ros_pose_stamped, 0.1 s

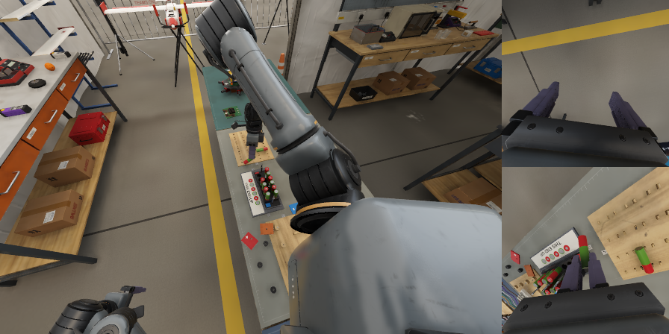R 201 -569 97, 3 30 -95, -4 -95 -30, 17. L 534 30 20, 0 0 -100, 0 100 0, 94. Base. Head -85 55. Camera 166 -72 715, 5 -57 -82, -100 -8 0
right_pose: {position: {x: 0.2009, y: -0.5687, z: 0.0974}, orientation: {x: -0.988, y: 0.021, z: -0.013, w: 0.152}}
right_gripper: {position: 0.0168}
left_pose: {position: {x: 0.5339, y: 0.0299, z: 0.0203}, orientation: {x: 0.000, y: 1.000, z: 0.000, w: 0.000}}
left_gripper: {position: 0.0940}
base: {forward: 0.0000, left: 0.0000, turn_left: 0.000}
head: {pan: -1.490, tilt: 0.964}

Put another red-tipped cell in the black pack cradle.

right_pose: {position: {x: 0.1973, y: -0.5541, z: 0.1033}, orientation: {x: -0.985, y: 0.053, z: 0.058, w: 0.152}}
right_gripper: {position: 0.0000}
left_pose: {position: {x: 0.5334, y: 0.0300, z: 0.0203}, orientation: {x: 0.000, y: 1.000, z: 0.000, w: 0.000}}
base: {forward: 0.0000, left: -0.0001, turn_left: 0.000}
head: {pan: -1.488, tilt: 0.964}
